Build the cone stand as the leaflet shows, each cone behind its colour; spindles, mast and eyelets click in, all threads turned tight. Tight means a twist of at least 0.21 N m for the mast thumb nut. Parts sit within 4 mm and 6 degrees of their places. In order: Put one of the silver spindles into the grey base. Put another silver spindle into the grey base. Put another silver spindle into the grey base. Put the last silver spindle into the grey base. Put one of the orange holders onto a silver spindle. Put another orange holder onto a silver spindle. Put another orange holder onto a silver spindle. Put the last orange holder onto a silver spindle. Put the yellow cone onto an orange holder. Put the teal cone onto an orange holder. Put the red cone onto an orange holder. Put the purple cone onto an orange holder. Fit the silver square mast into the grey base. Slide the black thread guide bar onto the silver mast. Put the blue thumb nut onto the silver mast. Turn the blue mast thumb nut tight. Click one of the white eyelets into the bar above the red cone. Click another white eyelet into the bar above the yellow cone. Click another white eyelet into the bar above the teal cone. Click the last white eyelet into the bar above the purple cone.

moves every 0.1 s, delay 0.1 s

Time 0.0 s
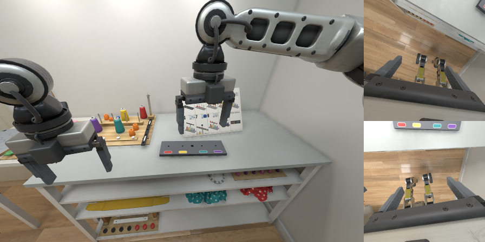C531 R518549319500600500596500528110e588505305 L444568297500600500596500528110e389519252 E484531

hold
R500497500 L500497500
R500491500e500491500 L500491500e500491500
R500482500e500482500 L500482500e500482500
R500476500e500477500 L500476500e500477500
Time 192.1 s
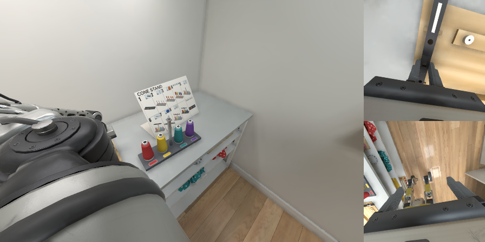C538 R593546255500600500565500424110e610503186 L407635356500600500422500437022e400536298 E549538

L505460499
L508454500
L512455500
L517458501
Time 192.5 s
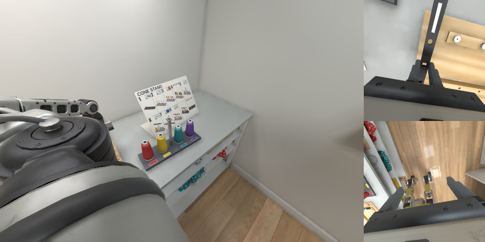C538 R593546255500600500565500424110e610503186 L409618356500600500422500437022e398530291 E549538

L521461501
L523465501500497500500e500494497
L525471501500491500500
L526476501500485500500
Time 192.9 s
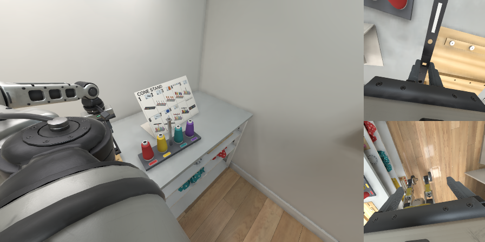C538 R593546255500600500565500424110e610503186 L418601356500600500424500435022e398526290 E549538

L527479501500483499500
L529482501500482499500
L530484501499482500500
L531485501499482500500
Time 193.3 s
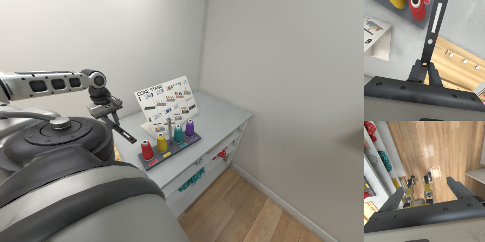C538 R593546255500600500565500424110e610503186 L430593357500600500444500417022e400524293 E549538

L532487501500482500500
L533488501500482500500
L533489501500482500500
L533489501500482499500
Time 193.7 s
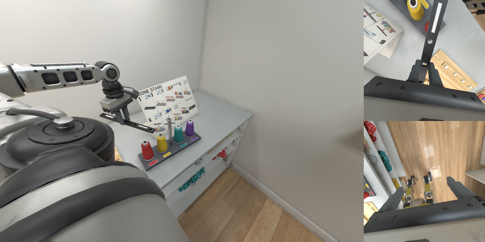C538 R593546255500600500565500424110e610503186 L444587357500600500467500406022e402524300 E549538

L533489501500482499500
L532489502500481500500e510506522
L532489502500481500500e511509523
L533489501500482500500
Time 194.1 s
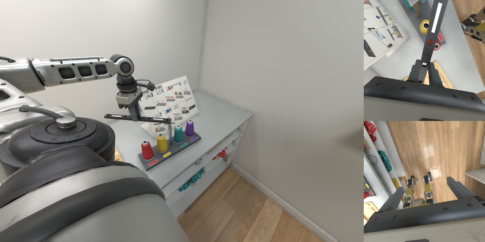C538 R593546255500600500565500424110e610503186 L458582358500600500494500400022e406526310 E549538

L533490501500482500500
L533491501500482500500
L534491501500482500500
L534492501500481500500
